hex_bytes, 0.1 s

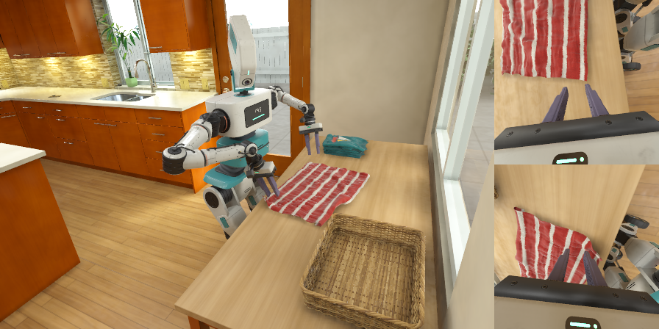R 62 698 1181, 36 92 15, -85 25 47, 35. L 341 721 1658, 7 92 -38, -87 25 43, 43. Base. Camera 1558, -3 42 91, 100 8 0

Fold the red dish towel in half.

800800800800800800B9380D7CE7A07C97CB821A61800800800
